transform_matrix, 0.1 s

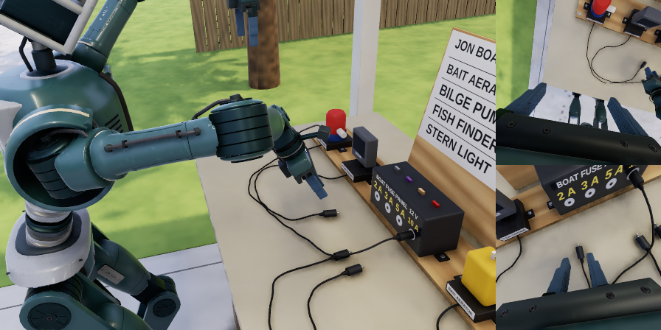R 556 -138 924, 49 -12 -87, -24 -97 0, 30. L 501 208 1212, 0 0 -100, 0 -100 0, 110. Base. Camera 186 -929 1496, 21 84 -50, 96 -28 -7
right matrix: 0.841 -0.237 0.487 0.556 -0.206 -0.972 -0.116 -0.138 0.500 -0.002 -0.866 0.924; gripper: 0.030
left matrix: 1.000 0.001 0.001 0.501 0.001 -1.000 -0.001 0.208 0.001 0.001 -1.000 1.212; gripper: 0.110
base: 0.000 0.000 0.000

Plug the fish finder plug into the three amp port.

right matrix: 0.841 -0.236 0.486 0.556 -0.206 -0.972 -0.116 -0.138 0.500 -0.002 -0.866 0.919
